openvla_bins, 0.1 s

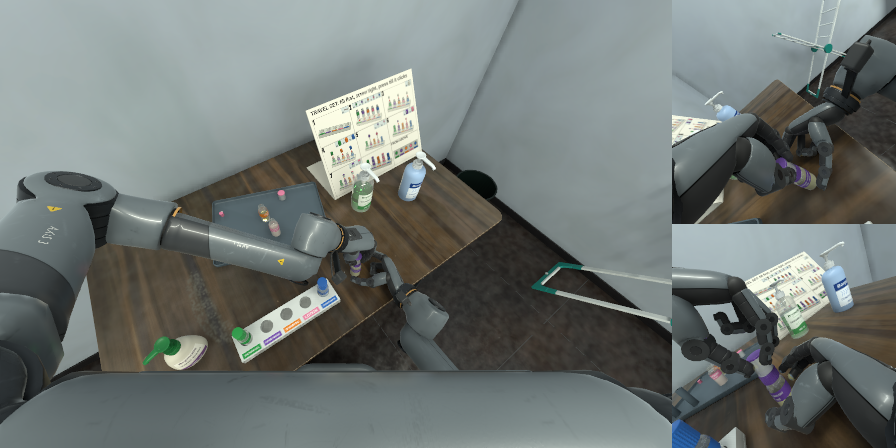R 63 123 741, -89 2 46, 26 -81 52, 54, tips 17 12 123, 27 82 125, 6 82 124, -13 40 66. L 58 91 685, 0 54 84, -87 42 -27, 11, tips 17 -33 123, 24 -57 123, 6 -65 124, -14 -43 56. Base. Head 0 57. Camera 727, 0 -55 -84

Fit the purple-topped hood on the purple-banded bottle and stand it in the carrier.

128 128 128 128 128 128 142 128 128 128 128 128 128 128 128 128 128 128 128 128 127 127 128 128 128 0 128 128 128 128 128 128 128 128 128 128 128 128 128 128 128 128 128
